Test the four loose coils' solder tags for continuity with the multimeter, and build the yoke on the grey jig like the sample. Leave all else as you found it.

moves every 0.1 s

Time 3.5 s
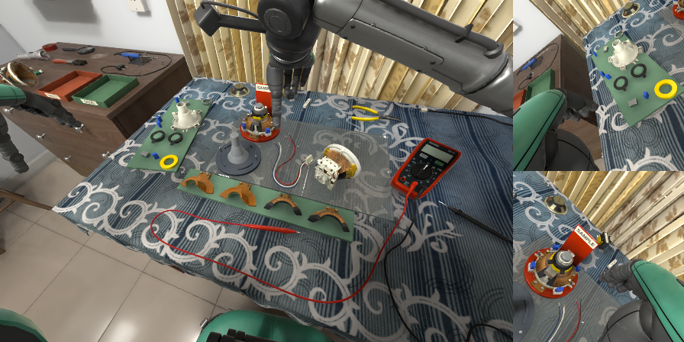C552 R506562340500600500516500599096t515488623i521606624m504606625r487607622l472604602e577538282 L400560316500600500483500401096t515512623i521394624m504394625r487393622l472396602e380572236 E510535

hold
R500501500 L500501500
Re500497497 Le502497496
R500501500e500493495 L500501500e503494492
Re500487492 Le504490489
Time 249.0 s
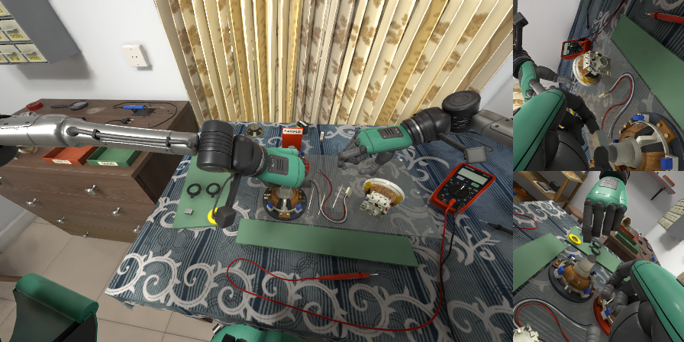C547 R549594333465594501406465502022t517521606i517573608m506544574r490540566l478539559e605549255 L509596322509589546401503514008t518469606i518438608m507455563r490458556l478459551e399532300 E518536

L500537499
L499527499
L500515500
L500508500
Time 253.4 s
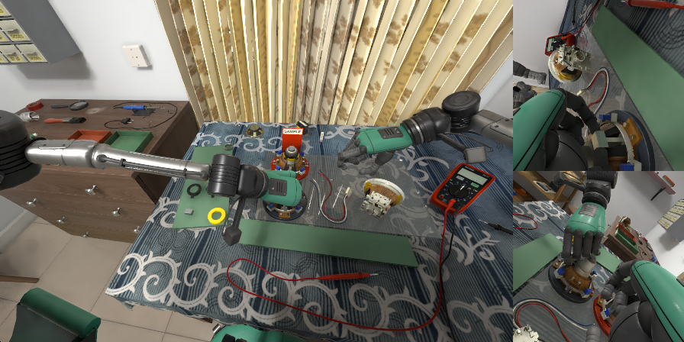C547 R549594333465594501406465502022t517521606i517573608m506544574r490540566l478539559e605549255 L509610322510588546401504514007t517469607i519438609m507455563r490457556l478458551e401540301 E518536

Lt500501500i499500500l500501500
L500501500t499502500i499499500
Lt500502500i500498500
Lt500503500i500497500
Lt499506500i499493500m500501502r500501502l501500501
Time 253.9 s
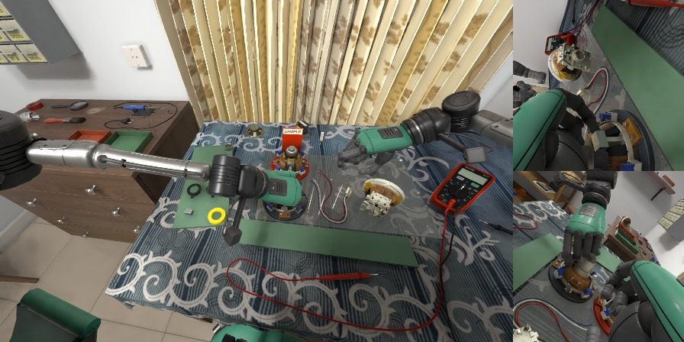C547 R549594333465594501406465502022t517521606i517573608m506544574r490540566l478539559e605549255 L509610322509588546401504514010t516471607i518436609m507455563r490457556l478459551e401541301 E518536

Lt500505500i499494499m500501505l501502503
Lt500501500i499497499m500502507r500502506l501502505
Lt501499499i500500499m500501507r500501503l500501503
Lm500500506r500503504l500500502
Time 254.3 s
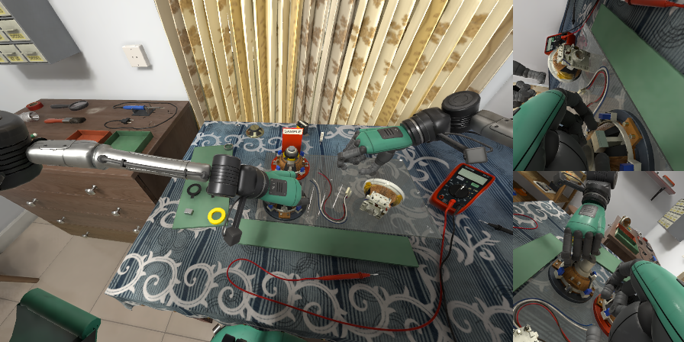C547 R549594333465594501406465502022t517521606i517573608m506544574r490540566l478539559e605549255 L509610322509588546401503513016t516475607i517431608m507457570r490459561l479461555e402541301 E518536

L500496500r500502503l500500502
L500491500r500501503
L500486500
L500484500r500500502l501500502e497490499
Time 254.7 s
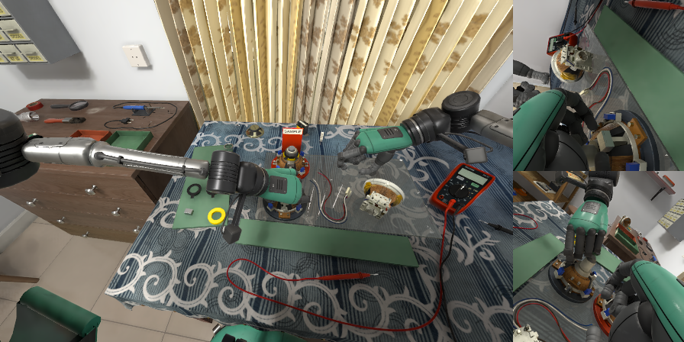C547 R549594333465594501406465502022t517521606i517573608m506544574r490540566l478539559e605549255 L509607322509588546401503513016t517475606i517431608m507457574r490461564l478461557e401539301 E518536

L500485499r500499502e497490499
L500487499e498492499
L500492500l500500501e500495500
L500496500
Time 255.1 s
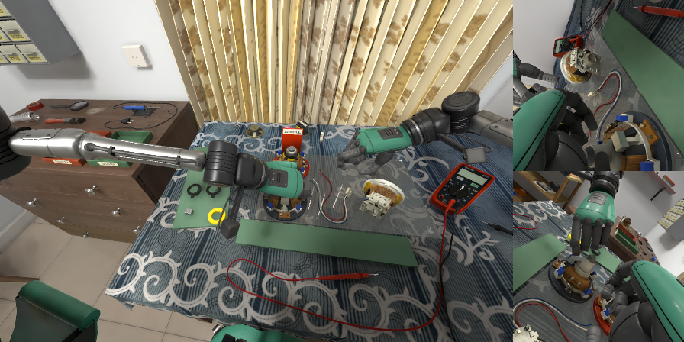C547 R549594333465594501406465502022t517521606i517573608m506544574r490540566l478539559e605549255 L509602322509588546401504513016t517475606i517431608m507457574r490460566l479461559e401536301 E518536

hold
hold
hold
L492500500498500500500t500501500i499499500
